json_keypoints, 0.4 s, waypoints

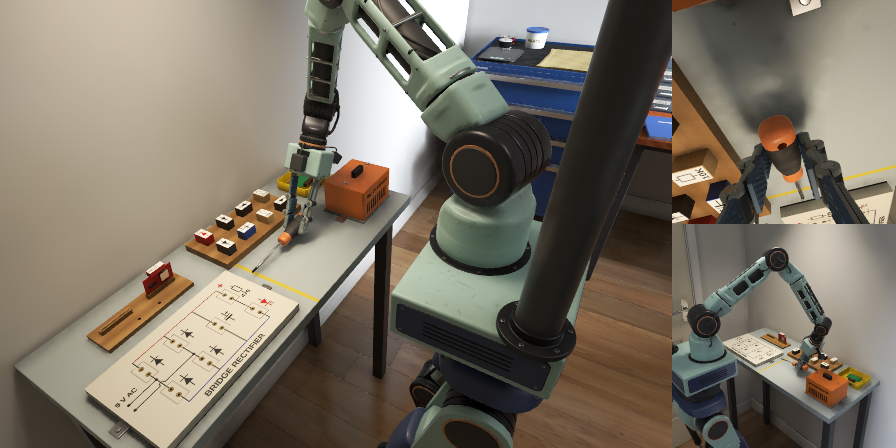R 476 -104 48, 2 43 -90, -100 3 -1, 32. Base. Camera -75 551 655, 45 -67 -59, -85 -53 -4
{"arm": {"points": [473.8, -156.1, 156.4, 502.4, -104.6, 48.6, 450.2, -103.3, 48.0]}, "base": [0.0, 0.0, 0.000]}

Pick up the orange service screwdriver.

{"arm": {"points": [475.5, -108.5, 218.1, 487.3, -90.5, 99.7, 467.3, -90.0, 99.4]}, "base": [-0.1, -0.1, 0.000]}
